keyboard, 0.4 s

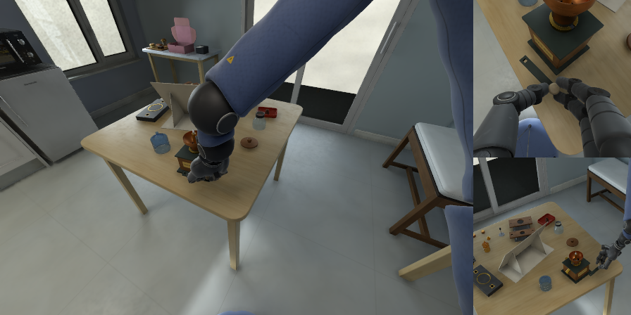R -105 465 416, -23 87 44, 88 0 47, 8, tips 0 -16 176, 15 16 178, -15 13 178. Base. Camera 554, 0 68 74, 100 0 0

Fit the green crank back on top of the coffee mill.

> d6 r74 w30 e2 l1 x8
